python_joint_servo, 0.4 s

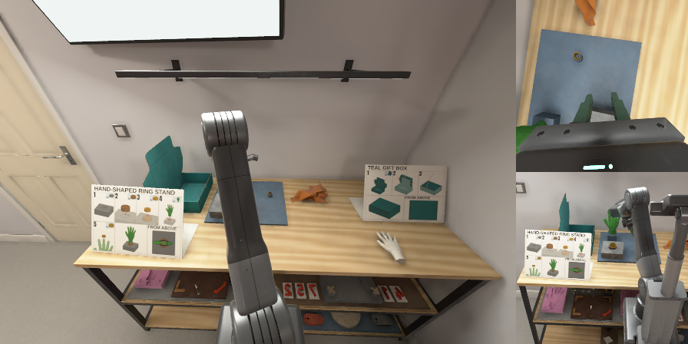R joints -20 45 72 -22 66 -73, 645 64 178, 8 -34 -94, -98 -22 -1, 34. Torso joints 509. Base. Camera -78 3 722, 84 2 -54, 2 -100 0
arm.servo_j([-0.345, 0.790, 1.261, -0.388, 1.155, -1.274])
arm.gripper.move(0.034)
torso.move(0.509)
base.move(0.000, 0.000, 0.000)

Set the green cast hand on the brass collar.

arm.servo_j([-0.209, 0.836, 0.988, -0.163, 1.486, -0.717])
